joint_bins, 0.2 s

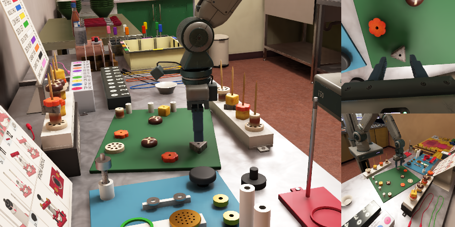R joints -25 40 -14 101 14 40 11, 563 138 59, 0 0 -100, -11 -99 0, 50. Torso joints 489. Base. Camera 690 975 422, -7 -93 -35, -99 10 -5

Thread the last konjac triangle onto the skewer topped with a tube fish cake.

129 131 129 128 128 125 126 109 128 128 128 128
